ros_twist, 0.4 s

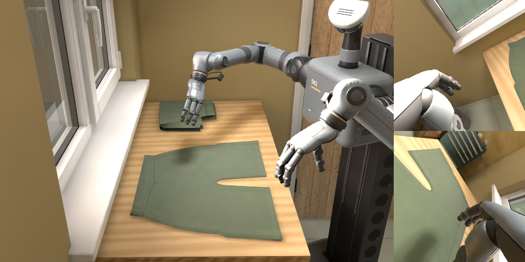R 521 -294 182, 32 -12 -94, 33 94 -1, 96, tips 17 -10 123, 29 103 124, 6 104 125, -18 103 121. L 460 393 315, 0 0 -100, -100 1 0, 96, tips 17 10 123, 29 -103 124, 6 -104 125, -18 -103 121. Base. Camera 982 1159 880, -28 -85 -45, -95 32 -2

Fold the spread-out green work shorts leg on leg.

right_twist: {linear: {x: 0.029, y: -0.007, z: -0.015}, angular: {x: 0.01, y: 0.04, z: 0.01}}
right_gripper: {position: 0.060}
right_thumb: {thumb_x: 0.000, thumb_y: 0.036, thumb_z: -0.001}
right_index: {index_x: -0.003, index_y: -0.039, index_z: 0.001}
right_middle: {middle_x: 0.000, middle_y: -0.039, middle_z: 0.000}
right_ring: {ring_x: 0.003, ring_y: -0.040, ring_z: 0.000}
left_twist: {linear: {x: 0.074, y: -0.090, z: -0.120}, angular: {x: 0.01, y: -0.01, z: -0.17}}
left_gripper: {position: 0.060}
left_thumb: {thumb_x: 0.000, thumb_y: -0.037, thumb_z: -0.001}
left_index: {index_x: -0.003, index_y: 0.039, index_z: 0.001}
left_middle: {middle_x: 0.000, middle_y: 0.039, middle_z: 0.000}
left_ring: {ring_x: 0.003, ring_y: 0.040, ring_z: 0.000}
cmd_vel: {linear: {x: 0.000, y: 0.000}, angular: {z: 0.000}}
